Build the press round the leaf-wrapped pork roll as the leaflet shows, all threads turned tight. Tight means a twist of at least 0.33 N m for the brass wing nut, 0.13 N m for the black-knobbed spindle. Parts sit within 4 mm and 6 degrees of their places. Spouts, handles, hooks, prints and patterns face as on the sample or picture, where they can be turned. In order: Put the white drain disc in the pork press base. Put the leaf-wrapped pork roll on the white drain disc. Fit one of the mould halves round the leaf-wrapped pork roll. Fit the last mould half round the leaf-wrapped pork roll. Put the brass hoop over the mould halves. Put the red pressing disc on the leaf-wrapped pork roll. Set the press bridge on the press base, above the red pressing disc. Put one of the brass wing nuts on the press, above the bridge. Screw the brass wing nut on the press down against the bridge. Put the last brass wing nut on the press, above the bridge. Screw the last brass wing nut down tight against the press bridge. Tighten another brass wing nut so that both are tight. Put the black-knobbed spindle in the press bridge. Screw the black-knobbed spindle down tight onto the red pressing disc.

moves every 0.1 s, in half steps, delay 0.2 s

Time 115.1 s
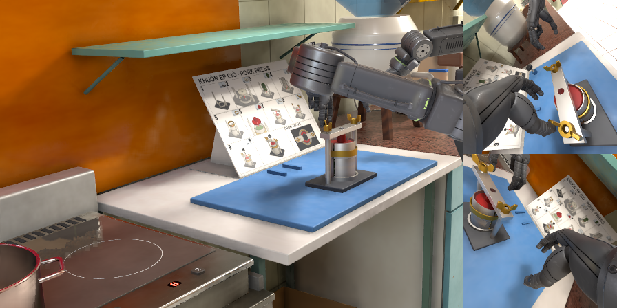C514 R605589706500600500404500529056t513505605i520574605m505574605r492534555l482534549e702542713 L562588670500600500467500406054t511496604i520430605m505429605r492466556l482467550e544542575

L536498480t502493501
L529500472t503494500
L520500464t504495500
L508500460t504499500
L497500459t504501500
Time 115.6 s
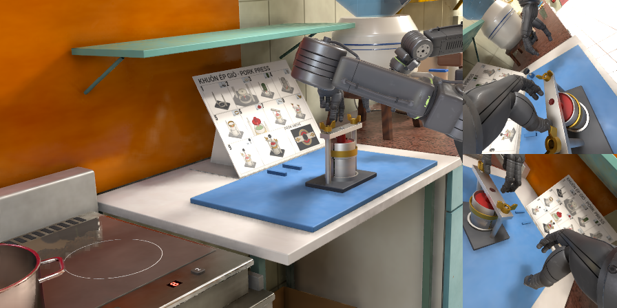C514 R606589706500600500404500529056t513505605i520574605m505574605r492534555l482534549e702542713 L568588665500600500467500406045t510487604i520430605m505429605r492466556l482467550e545539572

L486500463t504503500
L475500468t504505500
L469500476t502506500
L464500486t500507500
L464500499t499507500
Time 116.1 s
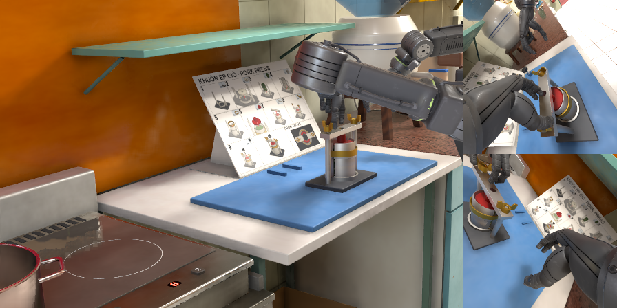C514 R606589706500600500404500529056t513505605i520574605m505574605r492534555l482534549e702542713 L565588659500600500467500406046t516488605i520430605m505429605r492466556l482467550e544541564

L465500509t497506500e499502511
L471500520t496506500e501500523
L478498528
L488500533t494504499
L498500534t493502499
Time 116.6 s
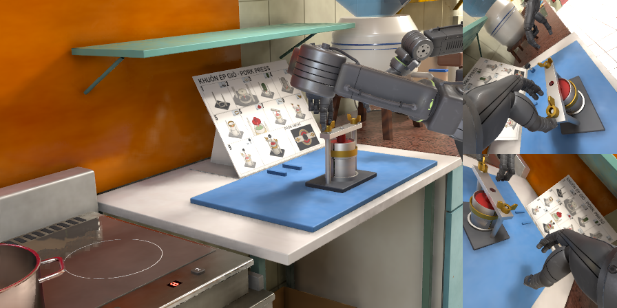C514 R606589706500600500404500529056t513505605i520574605m505574605r492534555l482534549e702542713 L558588662500600500467500406052t517494605i520430605m505429605r492466556l482467550e543542567

L511500534t493499499
L521498531t494496500
L529498524t495495500
L536498514t497494500
L539498502500500500500t499493500
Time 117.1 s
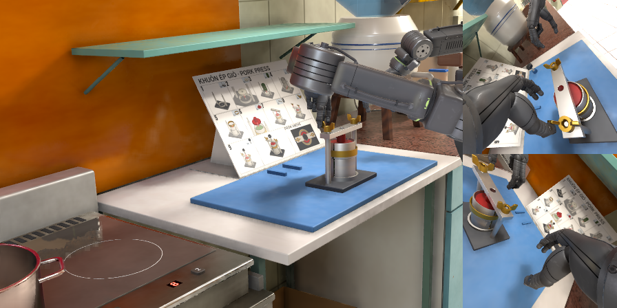C514 R605589706500600500404500529056t513505605i520574605m505574605r492534555l482534549e702542713 L560589669500600500467500406056t510498604i520430605m505429605r492466556l482467550e544542574

L539500492t501492501
L534500483t503492501
L529500472t504493501
L520500464t506494501e500490473
L508500460t506497500
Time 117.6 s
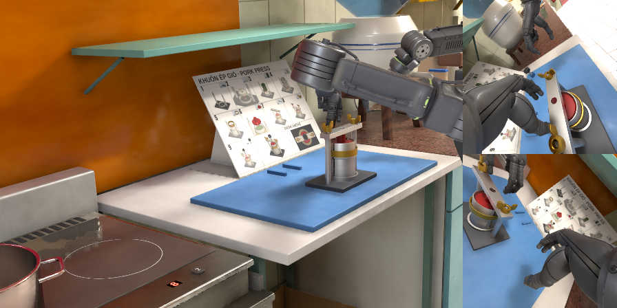C514 R606589706500600500404500529056t513505605i520574605m505574605r492534555l482534549e702542713 L567589668500600500467500406048t507490604i520430605m505429605r492466556l482467550e545540573

L497500459t506500500
L486500463t506503500
L475500468t505505500
L469500476t503507500
L464500486t501507500
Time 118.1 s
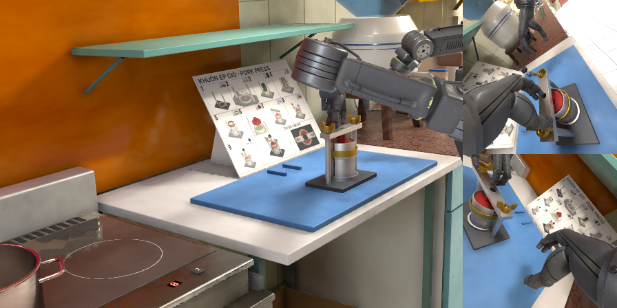C514 R606589706500600500404500529056t513505605i520574605m505574605r492534555l482534549e702542713 L566589660500600500467500406044t515486604i520430605m505429605r492466556l482467550e544540566

L464500499t498507500
L466498511t497506500
L473500519t496506500
L481500527t495505500
L491500526t493504500
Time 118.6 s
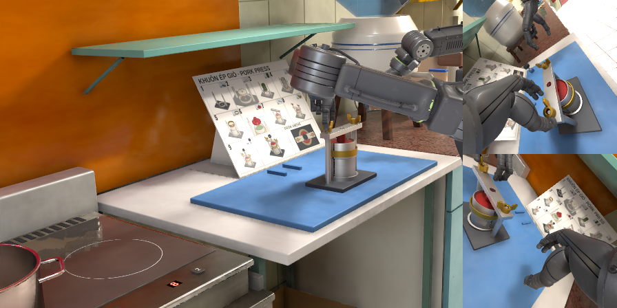C514 R606589706500600500404500529056t513505605i520574605m505574605r492534555l482534549e702542713 L559589660500600499467500406050t518492605i520430605m505429605r492466556l482467550e543542565

Le502496520
L500498506t492499500
Lt493497499
Lt494496499
Lt495495499
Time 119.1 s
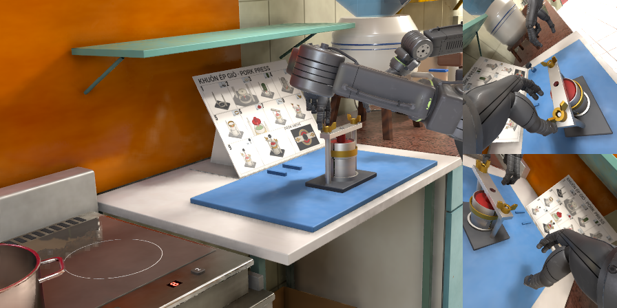C514 R606589706500600500404500529056t513505605i520574605m505574605r492534555l482534549e702542713 L558589664500600500467500405055t513497605i520430605m505429605r492466556l482467550e543542569

Lt496495500
Lt497494500
hold
Lt498495500
hold
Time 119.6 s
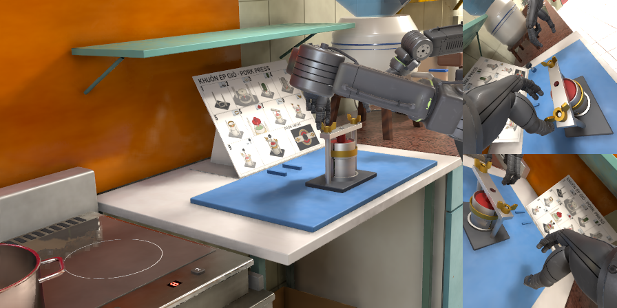C514 R606589706500600500404500529056t513505605i520574605m505574605r492534555l482534549e702542713 L558589664500600500467500405052t511493604i520430605m505429605r492466556l482467550e543542569

Lt499495500
hold
hold
Lt500496500
Lt500497500
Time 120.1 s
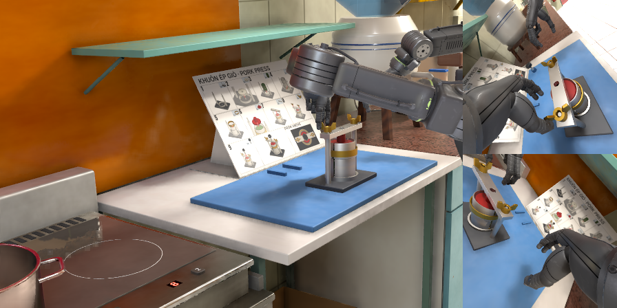C514 R606589706500600500404500529056t513505605i520574605m505574605r492534555l482534549e702542713 L558589664500600500467500406050t511492604i520430605m505429605r492466556l482467550e543542569

L501500504
L503500516t500497500
L509500527t500497500
L516498531
L525498526
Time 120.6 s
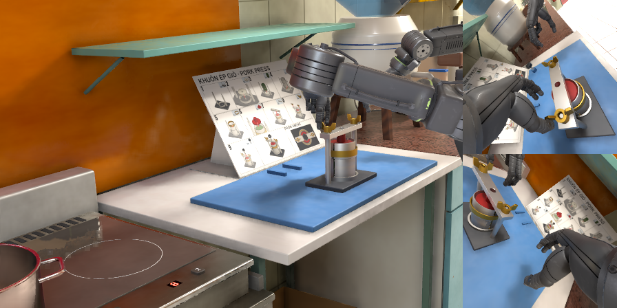C514 R606588705500600500404500529056t513505605i520574605m505574605r492534555l482534549e702542713 L558589667500600500467500406050t512492605i520430605m505429605r492466556l482467550e544542571

L535498516
L539498504t501497500
L539498492t502497500
L534500483e504486492
L529500474t503497500
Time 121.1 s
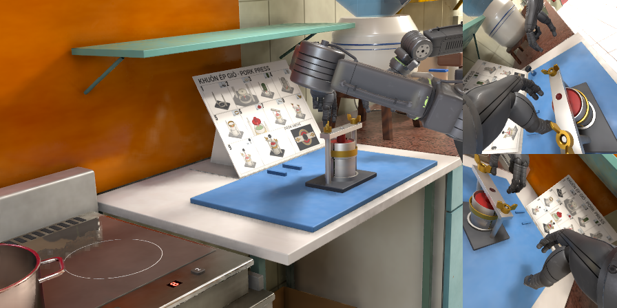C514 R606589706500600500404500529056t513505605i520574605m505574605r492534555l482534549e702542713 L565589670500600500467500406050t510492604i520430605m505429605r492466556l482467550e545540575

L521500466t504498500
L511498461t504500500
L500498460t504502500
L488500462t504503500
L479500467t503504500
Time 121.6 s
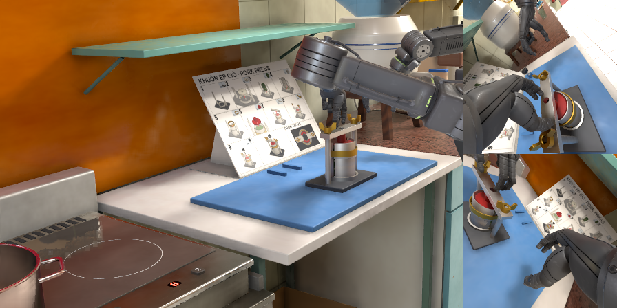C514 R606589706500600500404500529056t513505605i520574605m505574605r492534555l482534549e702542713 L568589663500600500467500406046t513487604i520430605m505429605r492466556l482467550e545539569

L471500474t501505500
L465500484t500506500
L463500495t498506500
L464500507
L469500516t496505500e500502519
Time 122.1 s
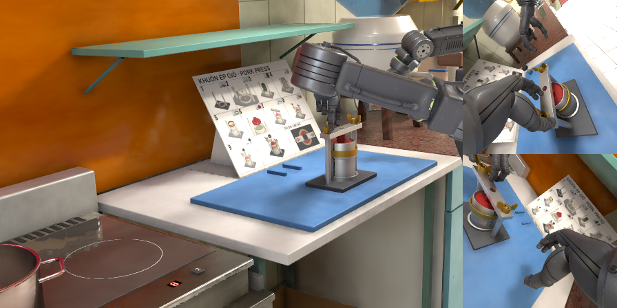C514 R606589706500600500404500529056t513505605i520574605m505574605r492534555l482534549e702542713 L562589659500600500467500406048t516490604i520430605m505429605r492466556l482467550e543541564

L476500524
L485500532t494504500
L495500535t494502500
L507500536t493500500
L516500531t494497500
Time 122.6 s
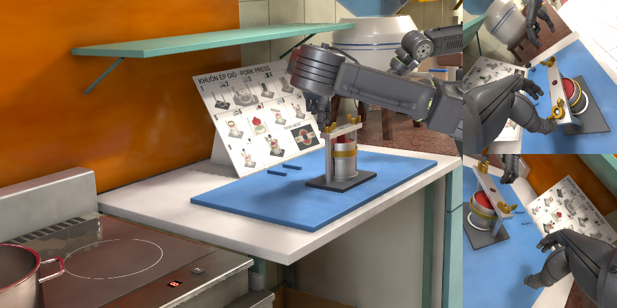C514 R606589706500600500404500529056t513505605i520574605m505574605r492534555l482534549e702542713 L557589665500600499467500405055t515497604i520430605m505429605r492466556l482467550e544542569

L527498525t495495500
L533498517t496493500
L538498507t498492500
L539500496t500491500
L536500487t503491500e504486494
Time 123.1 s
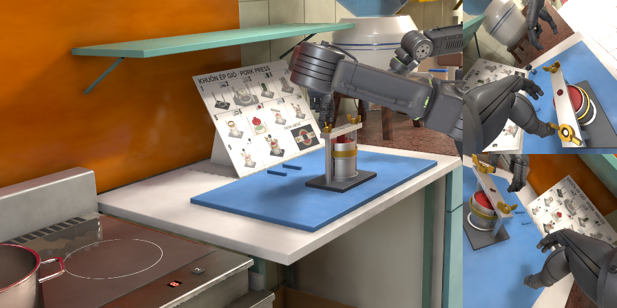C514 R605589706500600500404500529056t513505605i520574605m505574605r492534555l482534549e702542713 L563589670500600500467500406054t507496604i520430605m505429605r492466556l482467550e545541575

L531500478t504492500
L524498469t506493501
L516498463t506496501
L502498460t506500501
L491500459t505503500
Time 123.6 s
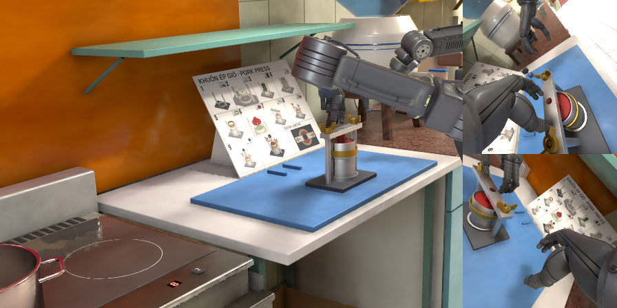C514 R606589706500600500404500529056t513505605i520574605m505574605r492534555l482534549e702542713 L568589665500600500467500406044t510486604i520430605m505429605r492466556l482467550e545538571

L480500464t505505500
L472500471t503506500
L467500483t501507500
L464500493t499507500
L466500505t498507500
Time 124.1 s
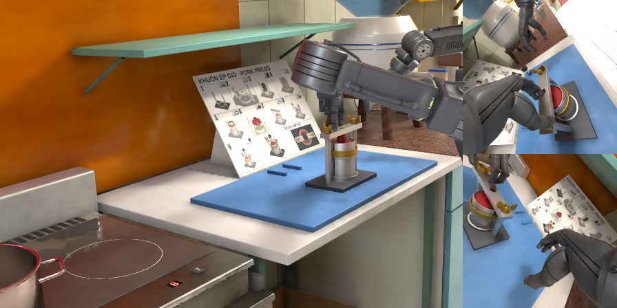C514 R606589706500600500404500529056t513505605i520574605m505574605r492534555l482534549e702542713 L564589659500600500467500406046t517488605i520430605m505429605r492466556l482467550e544541564

L467500515t497506500e499504515
L474500523t496506500
L484500528t494505500
L496500533t493503499
L505500528t493500499
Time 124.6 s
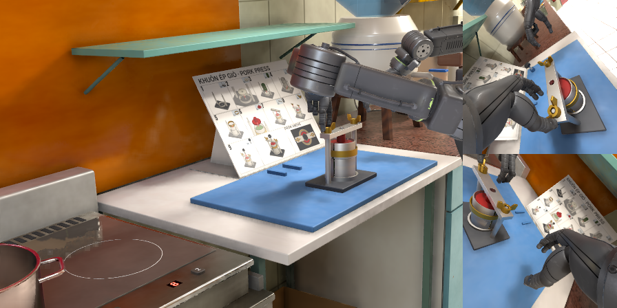C514 R606589706500600500404500529056t513505605i520574605m505574605r492534555l482534549e702542713 L558589663500600499467500405054t517496605i520430605m505429605r492466556l482467550e543542567

L505498517t493498499
L504498507t494495500
Lt495494500
Lt496493500
Lt497493500
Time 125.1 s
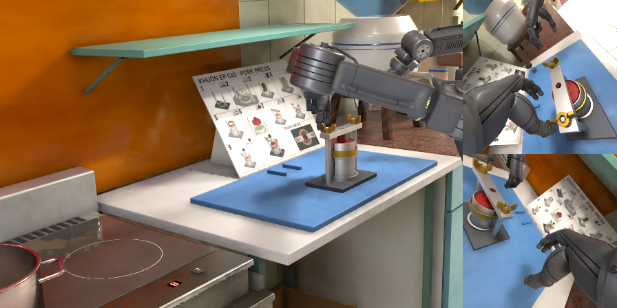C514 R606589706500600500404500529056t513505605i520574605m505574605r492534555l482534549e702542713 L558589666500600500467500405055t511497604i520430605m505429605r492466556l482467550e544542571

Lt498493500
Lt499493500
Lt499493500
Lt499493500
Lt500493500
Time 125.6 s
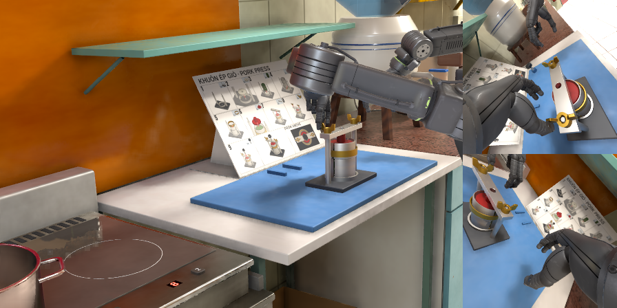C514 R606589706500600500404500529056t513505605i520574605m505574605r492534555l482534549e702542713 L558589666500600500467500406052t511493604i520430605m505429605r492466556l482467550e544542571

hold
hold
Lt500494500
R499498498501498502500t500503500i500497500m500497500l501499501
R490496501499492504500t500505500i500495500m500495500 L499496496t500494500
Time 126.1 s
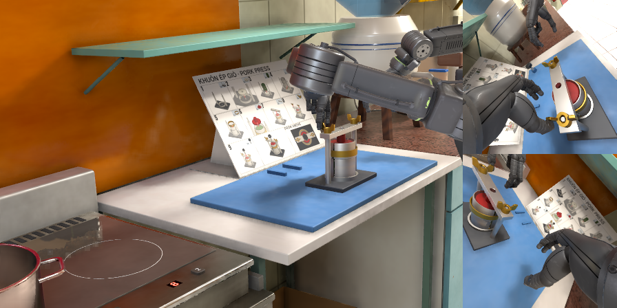C514 R606589706500600500404500529056t513505605i520574605m505574605r492534555l482534549e702542713 L558589666500600500467500406050t512492604i520430605m505429605r492466556l482467550e544542571

R478498503500484506500 L498490492t501497500i500503500m500503500
R461512504501474508500t500504500i500495500m500495500 L499474492t501500500i500509500m500509500
R451526505501466510500t500504500i500495500m500495500 L502464487500496500500i500512500m500512500
R453532505499468511500t500504500i500495500m500495500 L509468468500486500500t501502500i500511500m500511500
R459532503499470511500t500504500i500495500m500495500 L513480450500478500500t501486498i499504499m500503499r500500499e509472449
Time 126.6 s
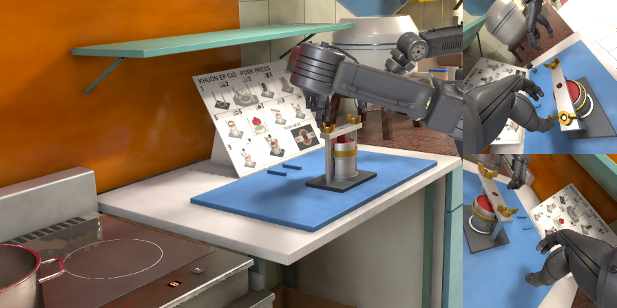C514 R598591707495600500401495512043t513511605i520566605m505567606r492534555l482533550e698543715 L558585665500600500469500405039t512491605i520439605m505439605r492466556l482467550e544541570

R460536500499470511500t500504500i500495500m500494500 L516492445500476500500t500497500i500502500m500501500r500501500
R459540496499468511500t500504500i500495500m500495500e461522510 L514496453500472500500t500493500i500501500m500502500
R455546491497464511500t500504500i500495500m500494500 L508498472500450500500t500497501
R453548486495462512500t500504500i500495500m500494500 L503500489500424500500
R457550478495460512500t500504500i500494500m500494500 L501500497500408500500t500495500r500499500
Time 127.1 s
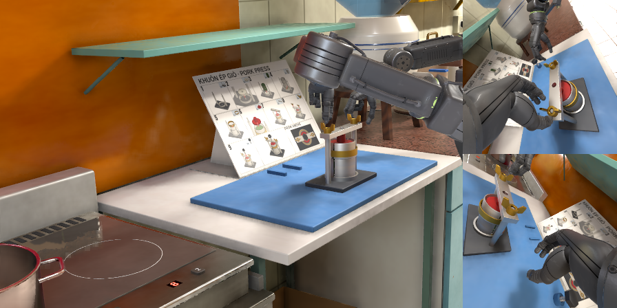C514 R588600706488599496402488486029t513517605i520559605m505559606r492534555l482533550e690548717 L560584656500600500496500400027t513482605i520443605m505443605r492467556l482467550e546534559

R464550472496460514500t500505500i500494500m500494500 L504498499500402500500t501487497i499507499m500506499r500499499
R470546466495464512500t500505500i500494500m500494500 L504498499500400500500t502473490i498514496m500513495r500500498l500500498e545432549
R473542462495466512500t500505500i500494500m500494500 L502496499500398500500t499500500i500499500m500499501r500500501l500500501
R477536461495470510500t500505500i500494500m500495500 L502498499501398502500r500500501l500500501
R481538462494472508500t500505500 L502498499501400502500e550454578
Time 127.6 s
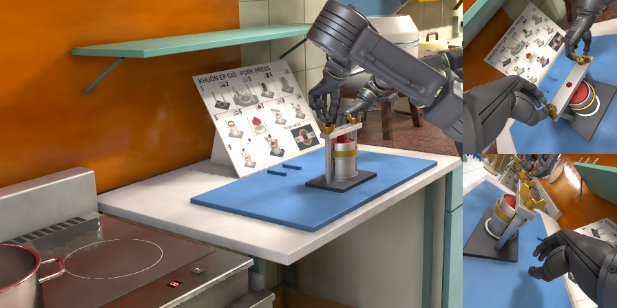C514 R580610700482598488410479461015t513523605i520551606m505550606r492534555l482533550e681560719 L560584656501600499561499421000t514463600i519452603m505452602r492467555l482467549e555519566

R480546456494468508500t500505500 L502498499501400502500
R479554454494468508500t500505500 L501498497500400500500e575452589
R481552462494474506500t500504499i499498499m500497499 L503500497500400500500e590452591
R488542475495482504500t501514495i498493497m500493496r500500498l500500498 L504500499500408500500e582468585
R496528487t500504499i500498499m500498499r499500500l500500499 L504512499501438502500
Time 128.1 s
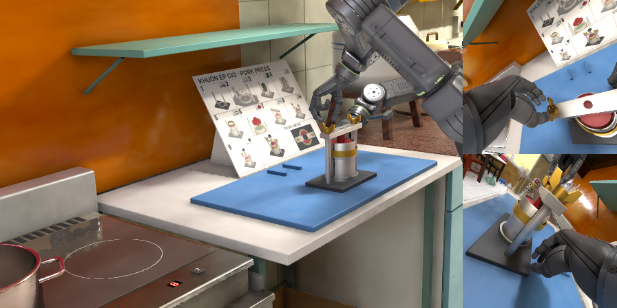C514 R575621691481596479423472443004t513530605i520546605m505547606r492534555l482533550e673572718 L560584656500600500599500487021t512477604i520444605m505444605r492466556l482467550e570509584

R500516494t499499501i501502501m500502501r500500501l500500501 L501524497
R501512496r500500501l500500501 L499530496498492501500
R499510496 L499526496499504498500
Ri500501500 L501516497500528500500
R501510497t499496501 L499506498500552500500e466508465
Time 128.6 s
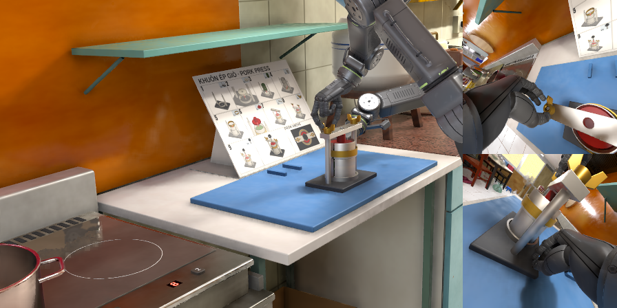C514 R574625690481595477426470440000t513535604i520546605m505546605r492534556l482533550e671575717 L560588656500600500599500513021t512477604i520444605m505444605r492466556l482467550e575508592

L497500497500566500500
R499508496t499493502 L497500497499570498500
Rt499492503 L497500497500572500500e449524439
Rt499491503 L497500499502572499500
Rt499491503 L497500499502572499500i500501500
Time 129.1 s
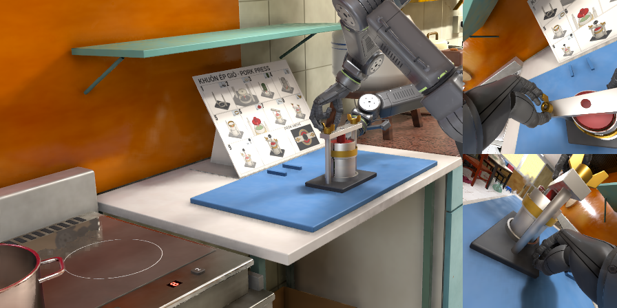C514 R574625690480595477426470440000t513536603i520547605m505546605r492534556l482533550e671576717 L560589656500600499594500467022t513478604i520443605m505444605r492466556l482467550e566511582

Rt498490503 L498500501500572500500
Rt498489503 L498500501500572500500e450546443
L498500501499572498500i501502500
Rt498488502 L498500501499572498500t497499500
Rt498488502 L501500502502572499500
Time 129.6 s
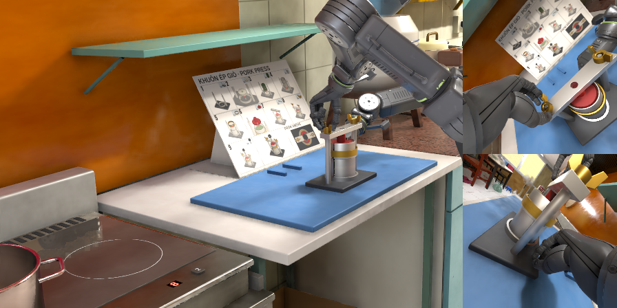C514 R574625690481595477426470440000t513535604i520547605m505546605r492534556l482533550e671576717 L559589656500600499557499418023t516479605i519442606m505444605r492466556l482467550e555519568

Rt498488502 L501500502502572499500t494498500i501503500
Rt497487502 L501500502500574500500
L503500501500574500500t491498499i502504499
L503500501500568500500t489497499
Rt497487503 L503500501502548499500t488497499i502505499e484532497
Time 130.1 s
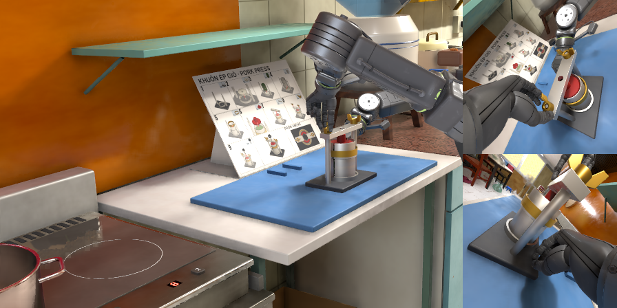C514 R574625689481595477426470440000t514534603i520547605m505546605r492534556l482533550e671575717 L559589656500600500506500400024t519479605i518442606m505444605r492466556l482467550e548530561

Rt497486503 L504500499t486496498
Rt496486503 Lt484496498
Lt483496498i503506499
Rt496485503 Lt481495498
Lt480495497i503507498
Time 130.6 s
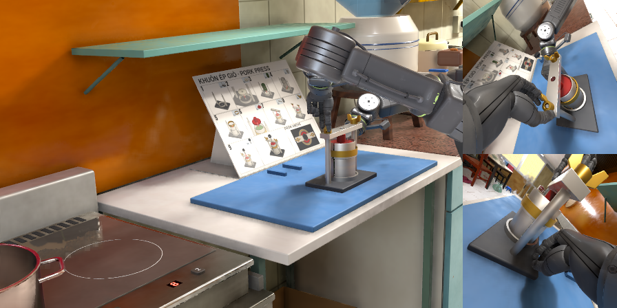C514 R574625689481595477426470440000t513534604i520547605m505546605r492534556l482533550e671575717 L559589656500600500492500400024t520479605i518442606m505444605r492466556l482467550e547533560

Lt478494497
Rt496484503 Lt478494496i503507498
L504500499t477494496i503508498
hold
Rt496483503 Lt477493496
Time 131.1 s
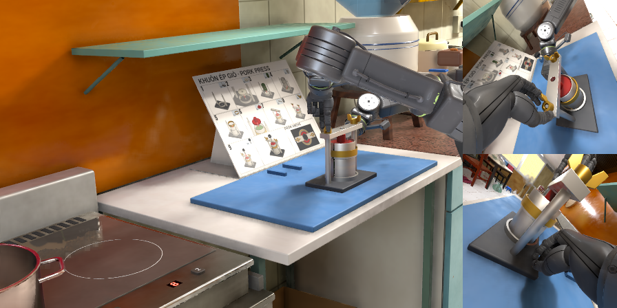C514 R574625689481595477426470440000t513534604i520547605m505546605r492534556l482533550e671575717 L559589656500600500492500400024t518479605i519442605m505444605r492466556l482467550e547533560

Li503509498
Rt495483503 L504500499498498501500t477493495
L501500497498470501500t477492495i503509498
L503500497500440500500i503510498
L503500497500420500500
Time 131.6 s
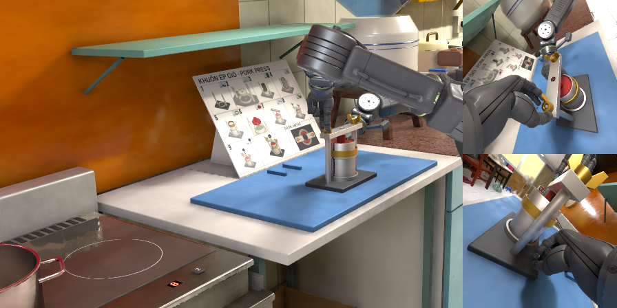C514 R574625689481595477426470440000t513534604i520547605m505546605r492534556l482533550e671575717 L559589656500600500504500400023t514479604i521442605m505444605r492466556l482467550e548531561

L503494497500418500500e523462526
L504476501501440502500t485493496
Rt496482502 L506456506501462502500t489495497i499508498
L514446517501470502500t491495497i498507498
Rt495482502 L524448524500466500500t495494497i498506498
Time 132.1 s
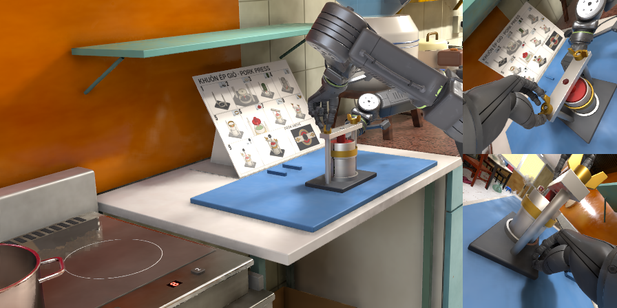C514 R574625689481595477426470440000t513534604i520547605m505546605r492534556l482533550e671575717 L560587657500600500549500413020t501478603i524446605m505444605r492466556l482467550e553522565

L528466529500460500500t509501502i498497501
L529478533500458500500t514505504i498493502
R503512501 L527484531500458500500t514505504i499493502
L529488531500458500500t509503502e547468563
L528488529501458502500i500498500e558464563
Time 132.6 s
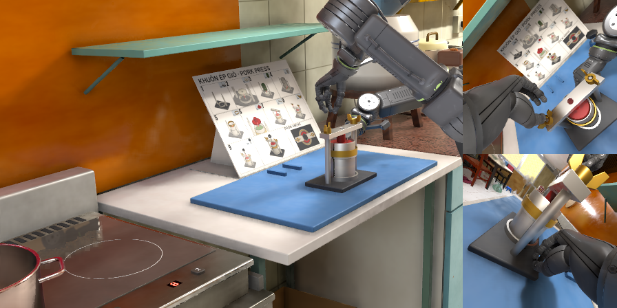C514 R574625689481595477426470440001t513533604i520547605m505546605r492534556l482533550e670576717 L566578663500600500575500434020t510477605i520445605m505444605r492466556l482467550e561515576

L528490529501458502500e558470563
L526492527500460500500e551482559
L526496527500462500500
L526498527500462500500t500500499
Rt497483503 L526500527500460500500
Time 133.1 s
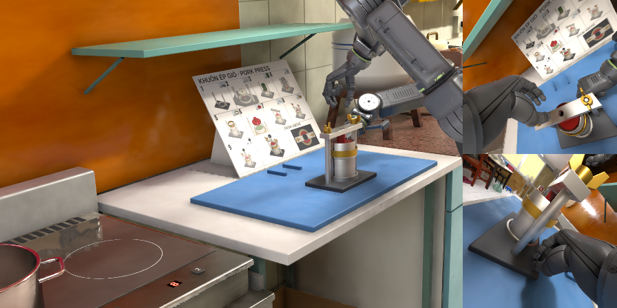C514 R574625689481595477426470440001t512533604i520547605m505546605r492534556l482533550e670576717 L572577669500600500591500458021t512478605i520444605m505444605r492466556l482467550e573509590

L526502529500458500500e553500561
L526504529500458500500
L528510529501458502500
L528518529501458502500e551518561
L528536527500460500500e556522564
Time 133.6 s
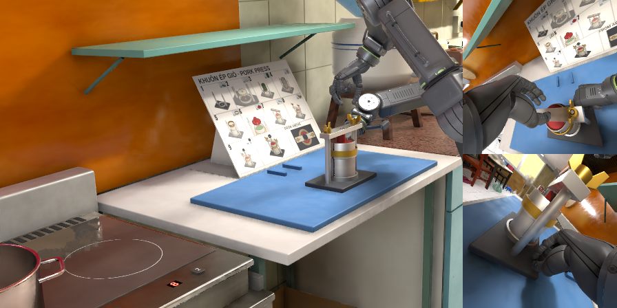C514 R574625689480595477426470440000t513533604i520547605m505546605r492534556l482533550e670576717 L578577676500600500599500490021t512478604i520444605m505444605r492466556l482467550e584509603

L522550524500464500500e553526561
L516556516500476500500e528528548
L507550508500494500500e498528528
Rt497482504 L500534500500526500500e460520498
L497514499500554500500e426518473
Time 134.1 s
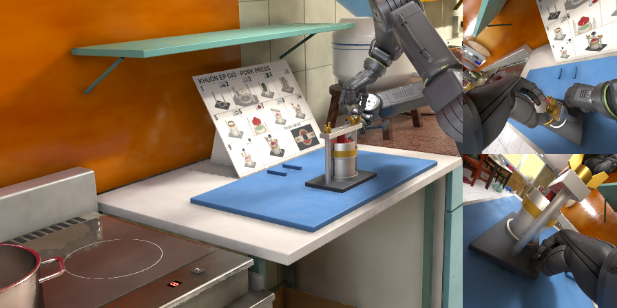C514 R574625689480595477426470440000t513534603i520547605m505546605r492534556l482533550e670575717 L582588681500600499599500511021t512478604i520444605m505444605r492466556l482467550e592515615

R501510497502500499500t497481503 L497502497502572499500e403524460
L497500499502576499500e408524454
L497500499502578499500
Rt497481502 L498500501500578500500
L501500502500578500500
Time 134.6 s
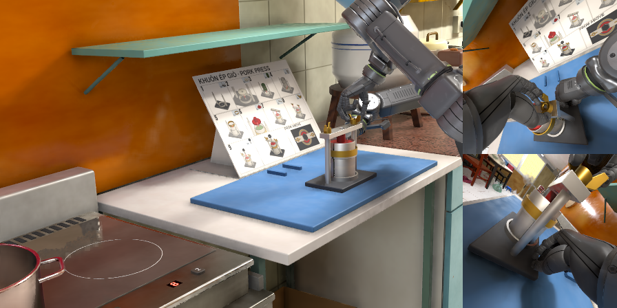C514 R574625689480595477426470440001t513533604i520547605m505546605r492534556l482533550e671575717 L582589681500600500593500463022t513478604i520443605m505444605r492466556l482467550e574519607

L499500503499576498500
R503512501 L498498501499576498500i500501500e447520454
L501500502499578498500t499499501
Rt497483503 L501500502502578499500t497499501
L501500502502578499500t496498500e454536462
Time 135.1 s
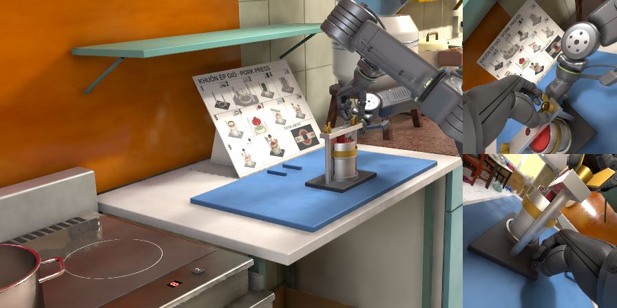C514 R574625689480595477426471440001t513532604i520547605m505546605r492534556l482533550e671575717 L581589681500600499555499417023t515479605i519442606m505444605r492466556l482467550e562523596

Rt497483503 L501500502500578500500
L503500503500580500500t494498499
L503500503500580500500t492498499i502504499
L503500503502574499500t490497499
L504500501502550499500t488496499
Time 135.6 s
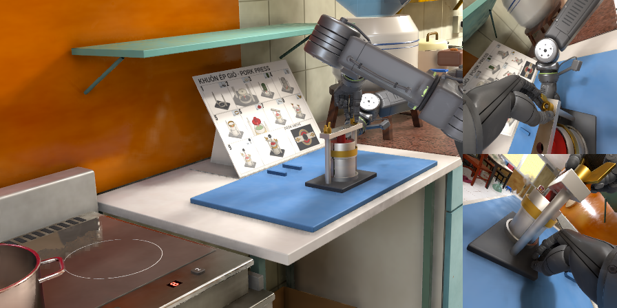C514 R574625689480595477426471440001t514533604i520547605m505546605r492534556l482533550e671575717 L581589682500600499498499400024t519479605i518442606m505444605r492466556l482467550e553533590

Rt496483503 Lt486496499i503504500
Lt484495498i504505499
Rt495484502 Lt483495497
Lt481494497
L506500498t480493497i504505499
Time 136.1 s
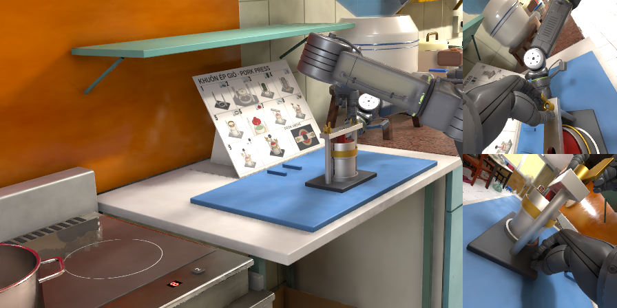C514 R574624689481595477426471440001t514533605i520547605m505546605r492534556l482533550e671575717 L580589682500600501478501402025t520480605i518442605m505444605r492466556l482467550e550538589

Lt479493497
Rt495484503 Lt478492496
Rt494484503 Lt477491496i504506499
Lt477491495
Lt477490495
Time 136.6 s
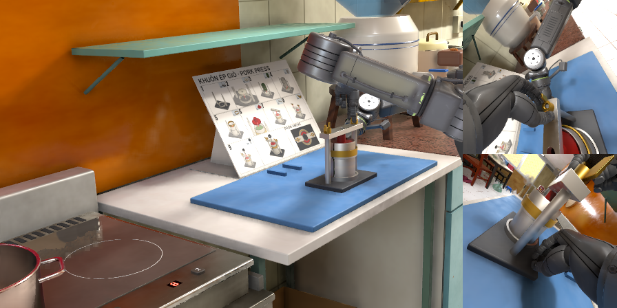C514 R574625689481595477426471440001t513533604i520547605m505546605r492534556l482533550e671575717 L581589682500600501478501402025t518480605i519442606m505444605r492466556l482467550e550538589

hold
L504500499497500499500i504507499
R502512499 L504500499497480499500t477489495e511476503
R502510499 L503500497498460501500t477489494
R502504499 L503500497498446501500t478488494i503507498
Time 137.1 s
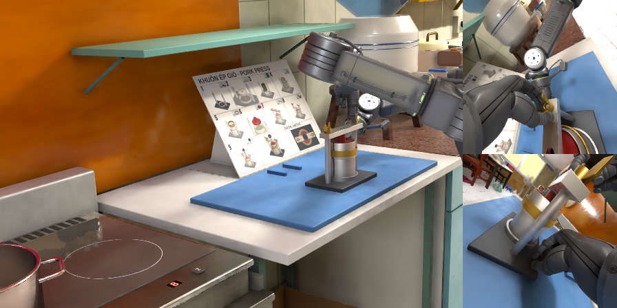C514 R574625689481595477426471440001t513533604i520547605m505546605r492534556l482533550e671575717 L581589682500600500483500401025t517480605i520443606m505444605r492466556l482467550e550537589

R503496503500502500500 L503500497498442501500
R503482516502508499500t495485502e509482503 L501498497500440500500
R507470534503516497500t496484501i500503500m500504500e516470505 L501492496501444502500t485489495
R508462556505526496500t500486499i500509500m500509500e519460507 L498472494501462502500t489489495
R509460573506534494500t503495498i500514500m500514500 L491448486i499503499
